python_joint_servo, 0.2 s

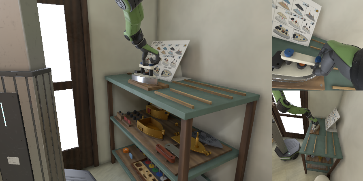R joints -28 49 103 -62 102, 333 -496 919, 17 -1 -99, 34 -94 7, 15, tips 17 26 106, 17 68 108, 6 43 74, -10 40 66. Torso joints 881. Base. Camera -692 -530 1050, 96 11 -26, 12 -99 -1
arm.servo_j([-0.497, 0.864, 1.800, -1.085, 1.786])
arm.gripper.move(0.015)
arm.move_thumb(0.017, 0.026, 0.106)
arm.move_index(0.017, 0.068, 0.108)
arm.move_middle(0.006, 0.043, 0.074)
arm.move_ring(-0.010, 0.040, 0.066)
torso.move(0.881)
base.move(0.000, 0.000, 0.000)

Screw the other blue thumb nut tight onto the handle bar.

arm.servo_j([-0.497, 0.863, 1.799, -1.086, 1.788])
arm.gripper.move(0.008)
arm.move_thumb(0.017, 0.030, 0.106)
arm.move_index(0.018, 0.062, 0.107)
